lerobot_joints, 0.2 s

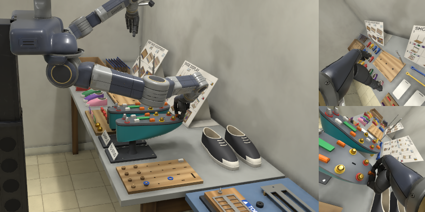R joints 17 80 -89 48 120 -64 -68, 587 -12 149, -1 8 -100, 3 100 8, 0, tips 18 34 106, 19 55 107, 6 44 64, -10 42 57, -22 42 52. L joints 56 100 -57 54 43 -104 53, 538 559 429, 0 0 -100, -34 -94 0, 96, tips 15 12 123, 21 -106 124, 4 -106 125, -13 -107 122, -28 -104 102. Torso joints 644. Base. Camera -42 -1451 753, 33 88 -33, 94 -33 6
{"right_j1.pos": 17.1, "right_j2.pos": 79.6, "right_j3.pos": -89.5, "right_j4.pos": 48.4, "right_j5.pos": 120.4, "right_j6.pos": -64.0, "right_j7.pos": -67.8, "right_grip.pos": 0, "right_thumb_x.pos": 17.8, "right_thumb_y.pos": 34.4, "right_thumb_z.pos": 105.9, "right_index_x.pos": 19.1, "right_index_y.pos": 55.3, "right_index_z.pos": 107.2, "right_middle_x.pos": 6.5, "right_middle_y.pos": 43.7, "right_middle_z.pos": 63.9, "right_ring_x.pos": -10.0, "right_ring_y.pos": 42.2, "right_ring_z.pos": 56.8, "right_little_x.pos": -22.1, "right_little_y.pos": 41.9, "right_little_z.pos": 51.5, "left_j1.pos": 56.0, "left_j2.pos": 99.7, "left_j3.pos": -56.5, "left_j4.pos": 54.3, "left_j5.pos": 42.8, "left_j6.pos": -103.9, "left_j7.pos": 53.1, "left_grip.pos": 100, "left_thumb_x.pos": 15.1, "left_thumb_y.pos": 12.0, "left_thumb_z.pos": 123.1, "left_index_x.pos": 21.1, "left_index_y.pos": -105.7, "left_index_z.pos": 124.2, "left_middle_x.pos": 4.0, "left_middle_y.pos": -106.2, "left_middle_z.pos": 125.3, "left_ring_x.pos": -12.5, "left_ring_y.pos": -106.9, "left_ring_z.pos": 121.5, "left_little_x.pos": -28.1, "left_little_y.pos": -104.4, "left_little_z.pos": 102.2, "t1.pos": 644.5, "forward.pos": 0.0, "left.pos": 0.0, "turn_left.pos": 0.0}

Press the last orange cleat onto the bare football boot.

{"right_j1.pos": 16.7, "right_j2.pos": 79.0, "right_j3.pos": -89.7, "right_j4.pos": 47.5, "right_j5.pos": 120.2, "right_j6.pos": -64.0, "right_j7.pos": -68.4, "right_grip.pos": 0, "right_thumb_x.pos": 19.9, "right_thumb_y.pos": 52.2, "right_thumb_z.pos": 96.5, "right_index_x.pos": 22.2, "right_index_y.pos": 39.1, "right_index_z.pos": 96.7, "right_middle_x.pos": 6.5, "right_middle_y.pos": 44.7, "right_middle_z.pos": 63.3, "right_ring_x.pos": -10.0, "right_ring_y.pos": 42.7, "right_ring_z.pos": 56.0, "right_little_x.pos": -21.8, "right_little_y.pos": 41.9, "right_little_z.pos": 51.7, "left_j1.pos": 55.7, "left_j2.pos": 99.8, "left_j3.pos": -56.6, "left_j4.pos": 53.8, "left_j5.pos": 42.7, "left_j6.pos": -103.7, "left_j7.pos": 53.0, "left_grip.pos": 100, "left_thumb_x.pos": 15.1, "left_thumb_y.pos": 12.0, "left_thumb_z.pos": 123.1, "left_index_x.pos": 21.1, "left_index_y.pos": -105.7, "left_index_z.pos": 124.2, "left_middle_x.pos": 4.0, "left_middle_y.pos": -106.2, "left_middle_z.pos": 125.3, "left_ring_x.pos": -12.5, "left_ring_y.pos": -106.9, "left_ring_z.pos": 121.5, "left_little_x.pos": -28.1, "left_little_y.pos": -104.4, "left_little_z.pos": 102.2, "t1.pos": 643.8, "forward.pos": 0.0, "left.pos": 0.0, "turn_left.pos": 0.0}
